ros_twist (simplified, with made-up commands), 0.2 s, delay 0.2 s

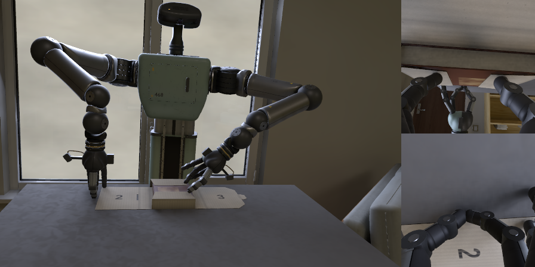R 507 -204 840, 0 -1 -100, -98 -18 0, 0, tips 0 -10 142, 23 78 145, 0 2 142, -23 79 144. L 456 101 874, 14 -69 -71, 98 19 1, 64, tips 0 42 145, 23 -100 132, 0 -40 146, -23 -102 129. Base. Camera 1494 110 1255, -98 1 -19, 0 100 7

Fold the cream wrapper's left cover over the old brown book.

right_twist: {linear: {x: 0.002, y: -0.001, z: -0.002}, angular: {x: 0.00, y: 0.00, z: 0.00}}
right_gripper: {position: 0.012}
right_thumb: {thumb_x: 0.000, thumb_y: 0.000, thumb_z: 0.000}
right_index: {index_x: 0.000, index_y: 0.000, index_z: 0.000}
right_middle: {middle_x: 0.000, middle_y: 0.000, middle_z: 0.000}
right_ring: {ring_x: 0.000, ring_y: -0.015, ring_z: 0.012}
left_twist: {linear: {x: 0.000, y: 0.002, z: 0.000}, angular: {x: 0.00, y: 0.00, z: 0.00}}
left_gripper: {position: 0.065}
left_thumb: {thumb_x: 0.000, thumb_y: 0.000, thumb_z: 0.000}
left_index: {index_x: 0.000, index_y: 0.000, index_z: 0.000}
left_middle: {middle_x: 0.000, middle_y: 0.000, middle_z: 0.000}
left_ring: {ring_x: 0.000, ring_y: 0.000, ring_z: 0.000}
cmd_vel: {linear: {x: 0.000, y: 0.000}, angular: {z: 0.00}}
